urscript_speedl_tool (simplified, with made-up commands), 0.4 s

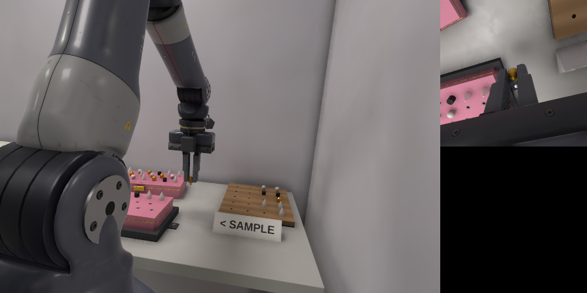R -64 208 621, 1 100 1, 99 -1 -17, 12. Base. Camera 1174, 1 19 98, 100 -6 0

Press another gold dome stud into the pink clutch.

speedl(in_tool([-0.126, -0.204, 0.002, 0.00, 0.00, 0.00]), a=5)
rq_move(255)
set_base([0.000, 0.000, 0.000])
